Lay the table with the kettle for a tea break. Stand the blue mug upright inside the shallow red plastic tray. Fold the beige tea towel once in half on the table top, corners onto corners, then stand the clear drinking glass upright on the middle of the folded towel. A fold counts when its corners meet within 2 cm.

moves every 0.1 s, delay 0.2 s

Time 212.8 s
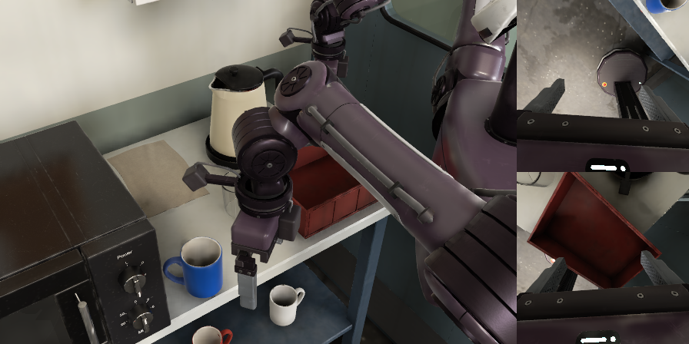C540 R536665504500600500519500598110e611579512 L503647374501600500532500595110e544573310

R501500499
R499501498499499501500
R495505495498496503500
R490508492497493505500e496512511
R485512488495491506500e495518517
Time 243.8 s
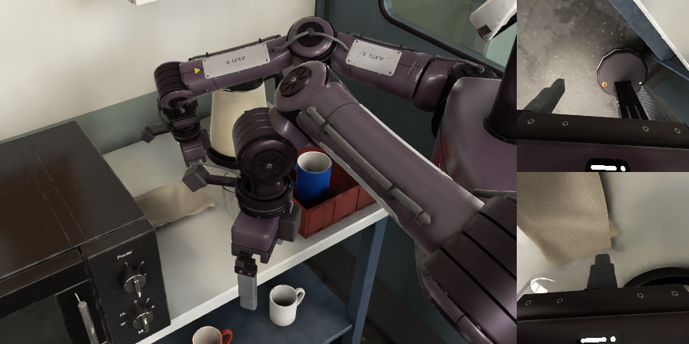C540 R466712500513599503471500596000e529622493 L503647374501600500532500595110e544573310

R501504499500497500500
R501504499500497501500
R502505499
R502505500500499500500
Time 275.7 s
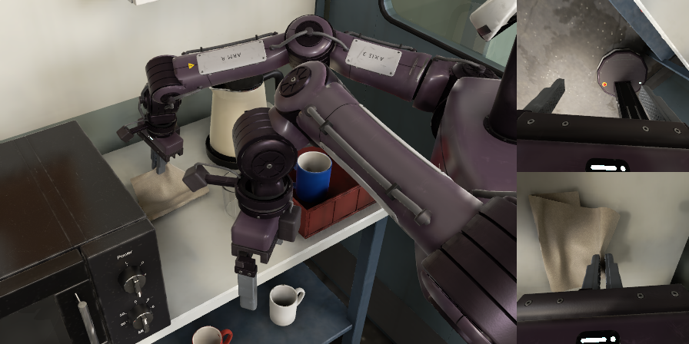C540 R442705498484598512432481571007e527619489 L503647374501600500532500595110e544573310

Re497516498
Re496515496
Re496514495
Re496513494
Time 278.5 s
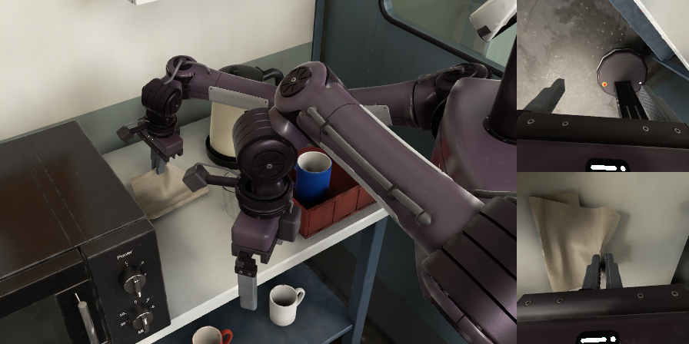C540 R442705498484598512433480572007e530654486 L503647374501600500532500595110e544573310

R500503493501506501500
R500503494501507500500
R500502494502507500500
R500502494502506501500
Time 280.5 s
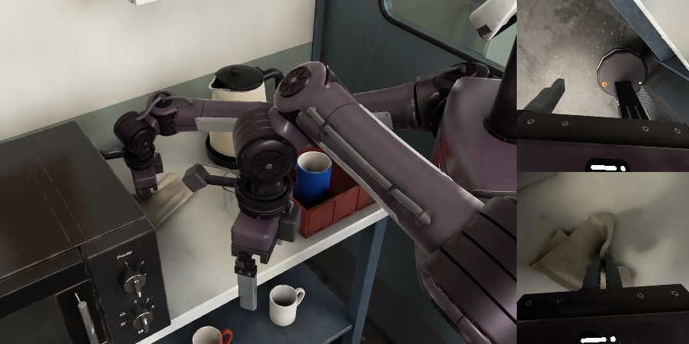C540 R436713486495597522469478592007e525652475 L503647374501600500532500595110e544573310

R503499499e496488499
Re493478498
Re493476494
Re493475492
Re494475489
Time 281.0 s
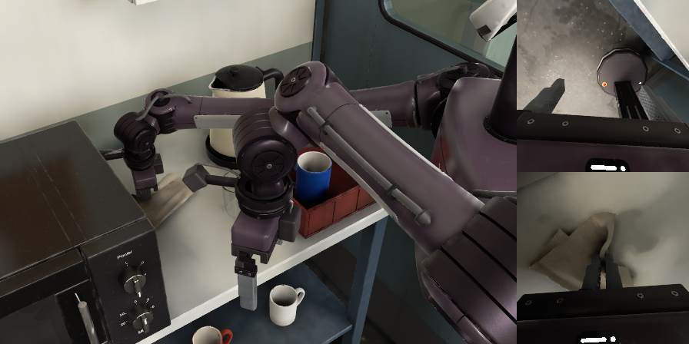C540 R436714485495597522469477592007e524648475 L503647374501600500532500595110e544573310

Re495481490
R504498500
hold
R503499500
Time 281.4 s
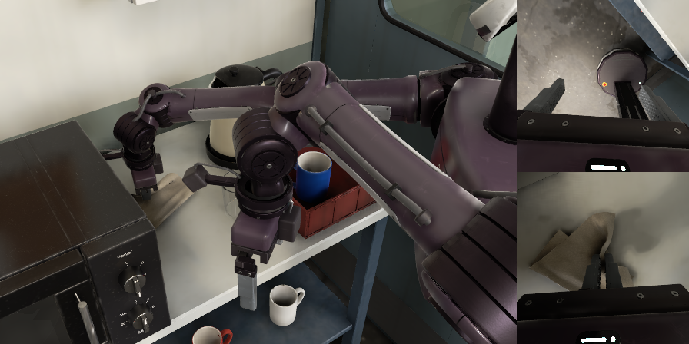C540 R436713485495597522469477592007e521637471 L503648373501600500532500595110e545573310

hold
hold
R501491504501499503500e501503506
R498483508502497505500e503508513
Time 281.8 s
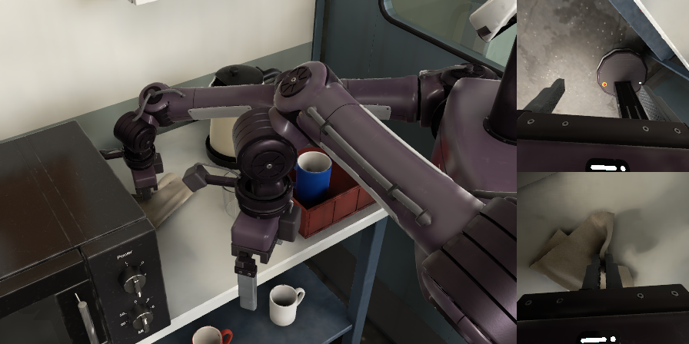C540 R436713486495597522469478592007e521637471 L503647374501600500532500595110e545573310

R498480511502496505500e505511516
R499480511502497505500e505511516
R497479512502497506500e505507513
R497479511502496506500
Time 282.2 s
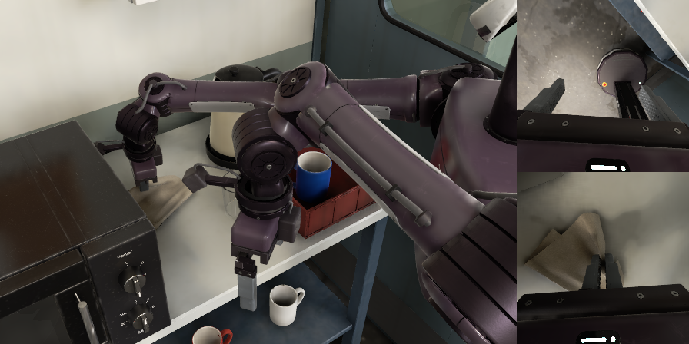C540 R435708488488596524467474590007e523641476 L503647373501600500532500595110e544573310

R497479511503496506500
R496479510503497505500
R497482509502497504500
R498484508502497504500
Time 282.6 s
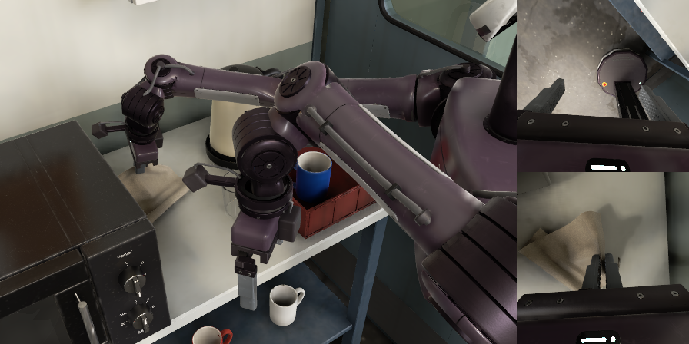C540 R432699494478594527465467587007e525644483 L503647374501600500532500595110e544573310

R500491504
hold
hold
R502499500
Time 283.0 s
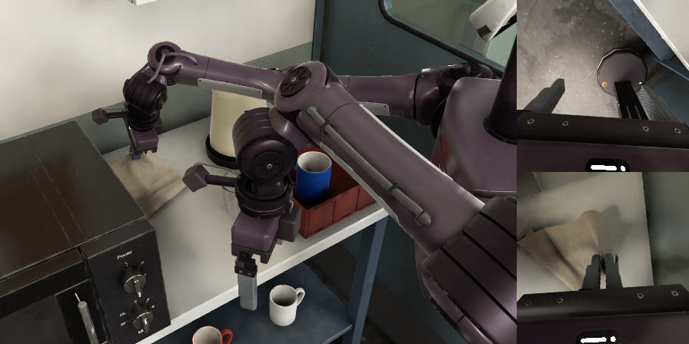C540 R431692497472592528463463585007e526643485 L503647374501600500532500595110e544573310

hold
R502498500
R501498500
hold
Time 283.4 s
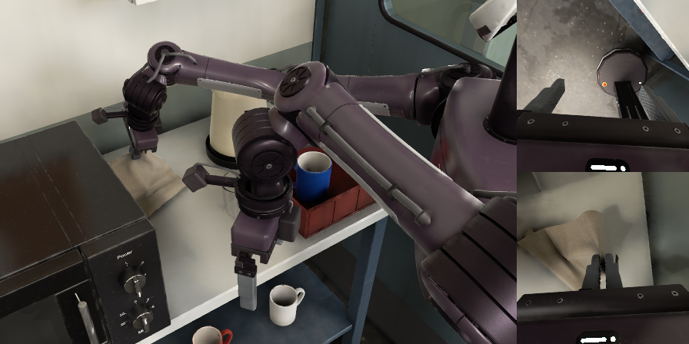C540 R430692497472592528463463585007e526643485 L503647374501600500532500595110e544573310

hold
hold
R503499500500500501500
hold
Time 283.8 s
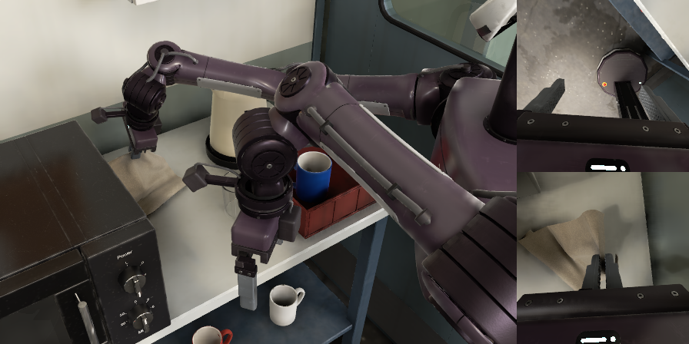C540 R430692497472592528463463585007e526643485 L503647374501600500532500595110e544573310

hold
R502500499e498492497
Re497485496
Re496481496
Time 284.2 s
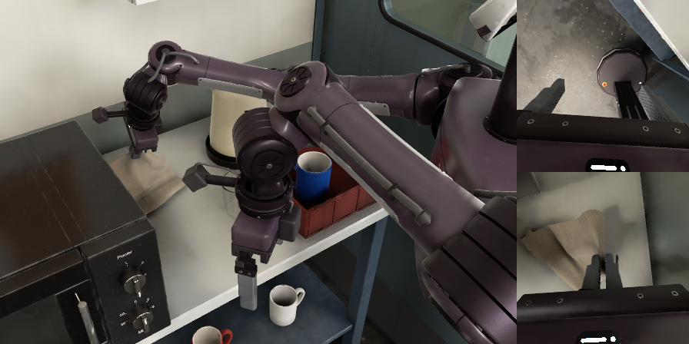C540 R430692497472592528463462585007e526643486 L503647374501600500532500595110e544573310

Re497482494
Re496484494
Re497485492
Re496485491
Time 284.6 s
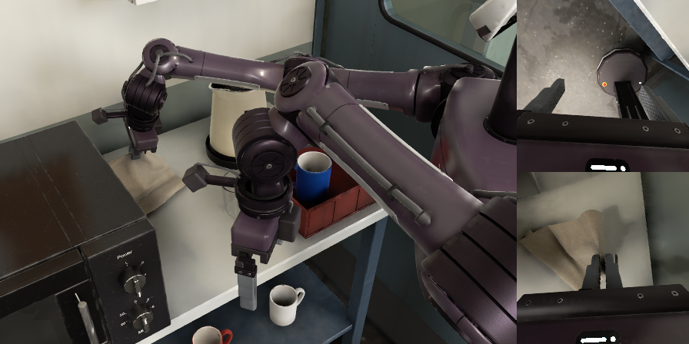C540 R430692497472592529464462585007e525637485 L503647374501600500532500595110e544573310

hold
Re496489490
hold
Re496490489
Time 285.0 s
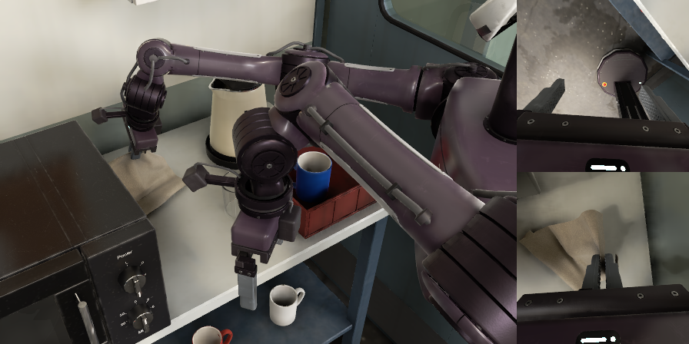C540 R430692497472592529464462585007e524632484 L503647374500600500532500595110e544573310

hold
Re496493490
hold
Re498493492
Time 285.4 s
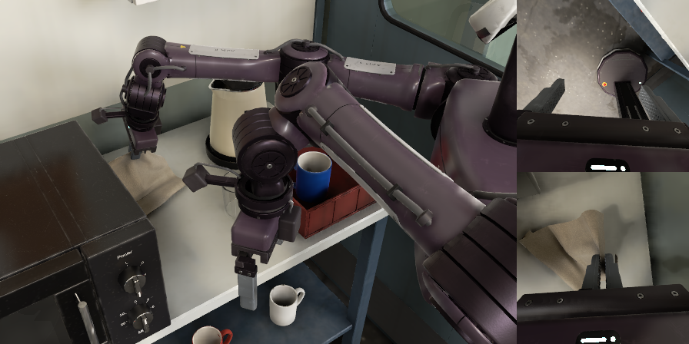C540 R430692497471592528464462585007e523627481 L503647374501600500532500595110e545573310

hold
Re498494492
Re498493493
Re499488494
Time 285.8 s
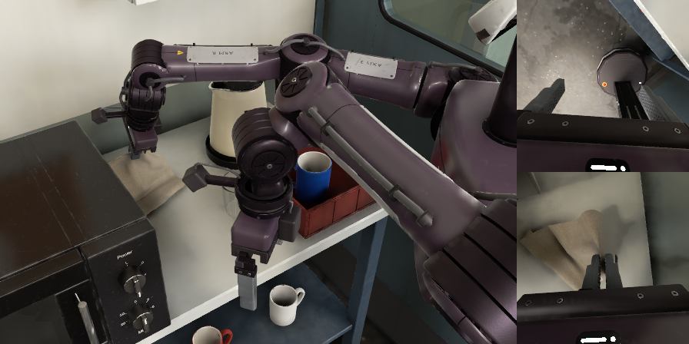C540 R430692497472592528464462585007e523624480 L503647374501600500532500595110e545573310

hold
Re499492493
R504500500e498499494
Re498498493
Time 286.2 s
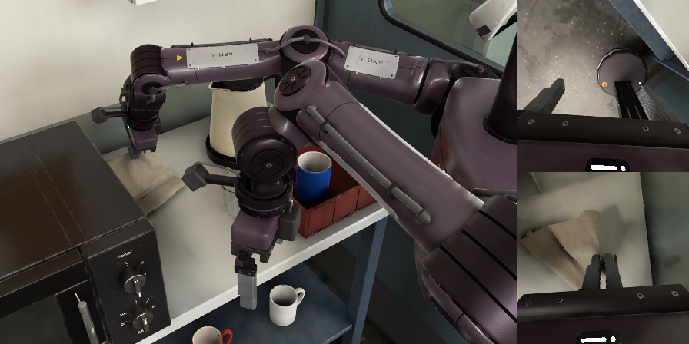C540 R430692497472592528464462585007e524620480 L503647374501600500532500595110e544573310

R503499500500500500500
hold
hold
hold
R508490497500499499500
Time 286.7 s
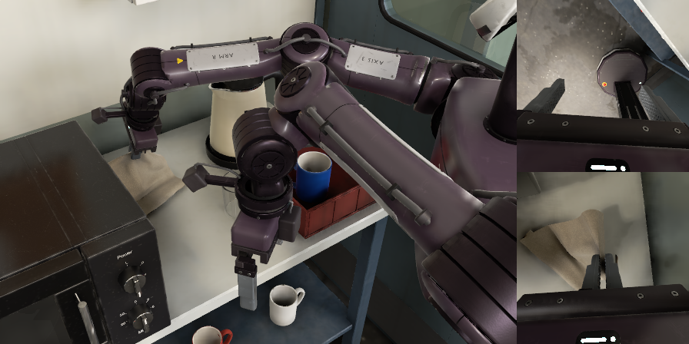C540 R430692497472592528464462585007e524619480 L503647374501600500532500595110e544573310

R512481494499498499500
R514476493499497499500
R515475492499497498500
R513473493499498498500
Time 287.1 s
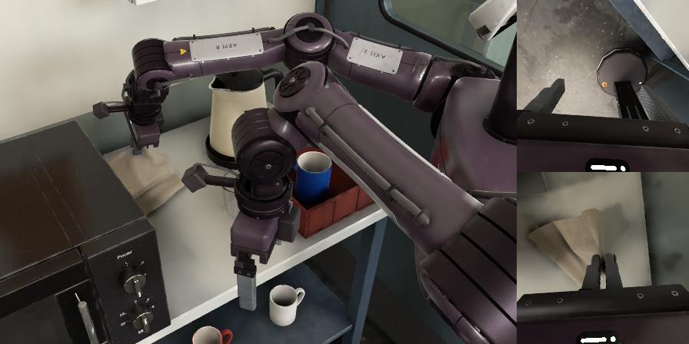C540 R433687495472592527461463585007e525615483 L502647374501600500532500595110e544573310

R512473494499497498500
R511473496499497498500e504484498
R510472498498498498500e504482494
R508471500499497499500e504483493
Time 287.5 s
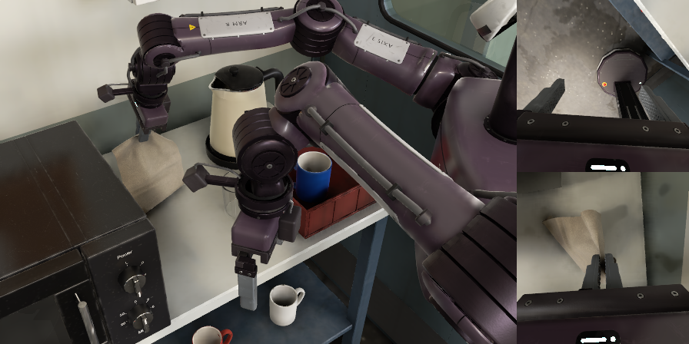C540 R438674492474593524456466583007e529606487 L503647374501600500532500595110e544573310

R507471501499497499500e503487492
R506471502499498499500e501488490
R505472503499498499500e502487488
R505475504499498499500
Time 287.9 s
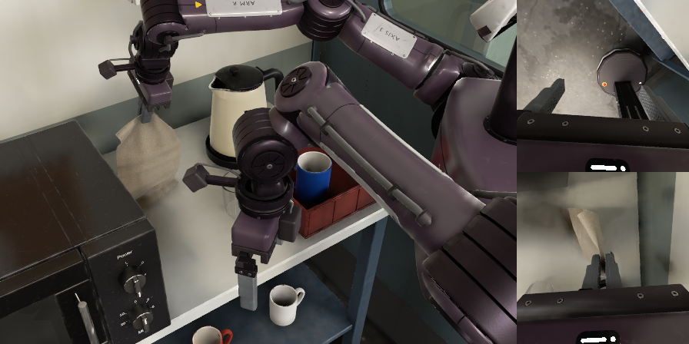C540 R440662492475594522453468582007e532600486 L503647374501600500532500595110e544573310

R504480503500498500500
R503489501500499500500
hold
hold
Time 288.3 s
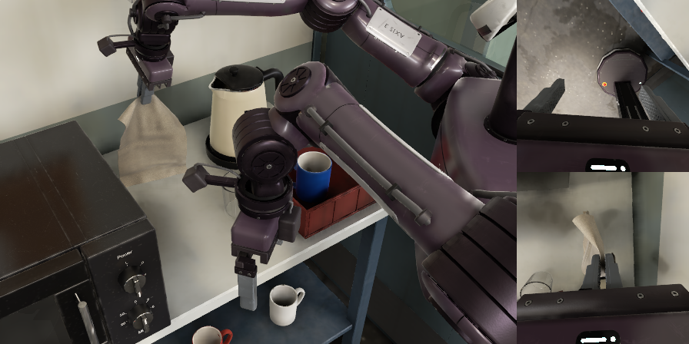C540 R441652494474595520450469581007e533594483 L503647374501600500532500595110e544573310

hold
hold
hold
R503500500
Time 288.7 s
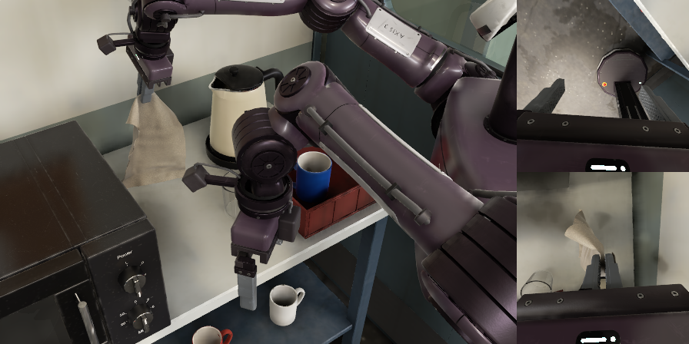C540 R441652494475595520450469581007e533594482 L503647374501600500532500595110e544573310

hold
hold
hold
hold
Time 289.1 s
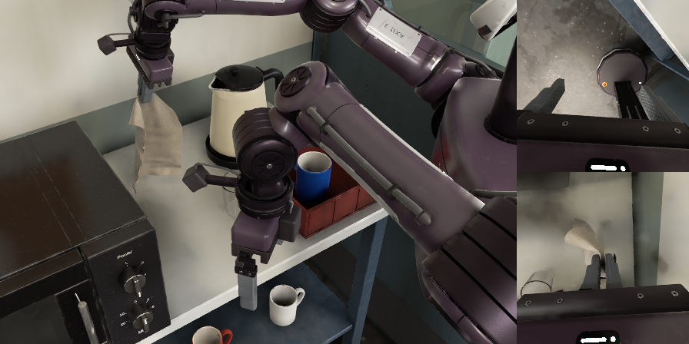C540 R441653494475595520450469581007e533594482 L503647374501600500532500595110e544573310

hold
hold
hold
hold
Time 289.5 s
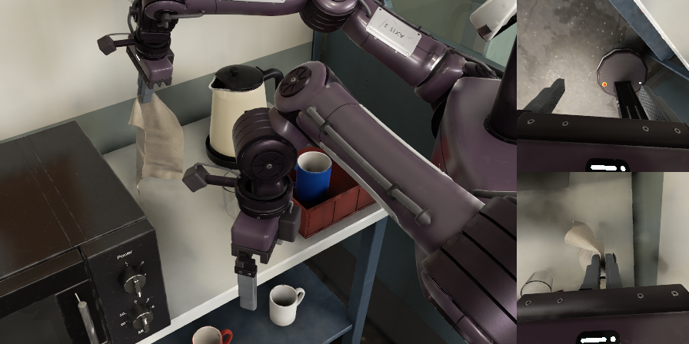C540 R441653494475595520450469581007e533594482 L503647374501600500532500595110e544573310

hold
hold
hold
hold
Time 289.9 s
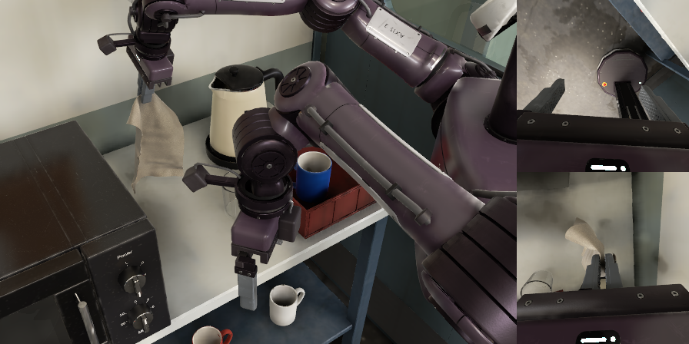C540 R441653494475595520450469581007e533594482 L503647374501600500532500595110e544573310

hold
hold
hold
hold
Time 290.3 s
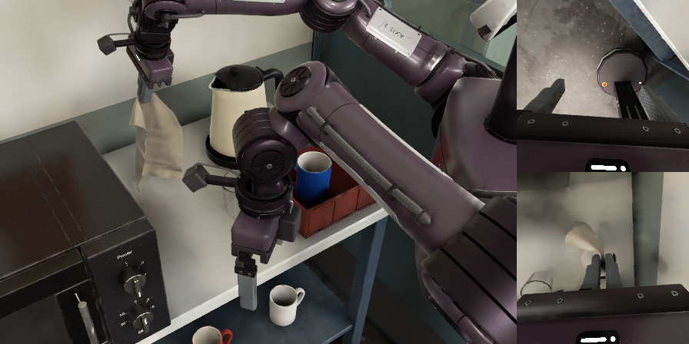C540 R441653494475595520450469581007e533594482 L503647374501600500532500595110e544573310

hold
hold
hold
hold
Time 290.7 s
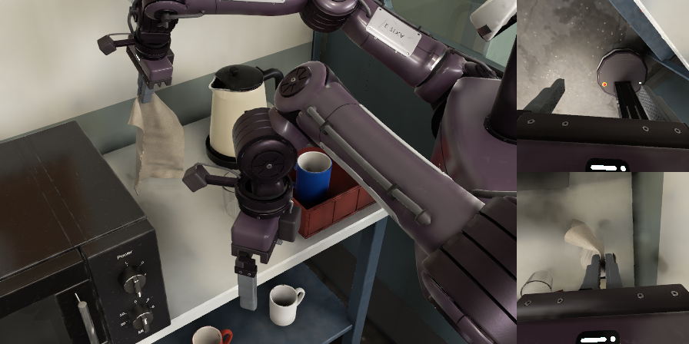C540 R441653494475595520450469581007e533594482 L503647374501600500532500595110e544573310

hold
hold
hold
hold
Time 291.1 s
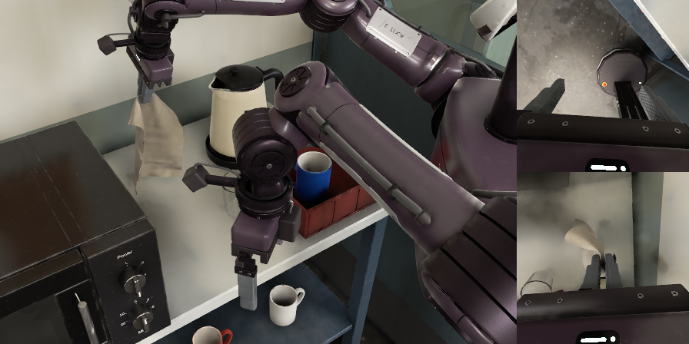C540 R441653494475595520450469581007e533594482 L503647374501600500532500595110e544573310

hold
hold
hold
hold
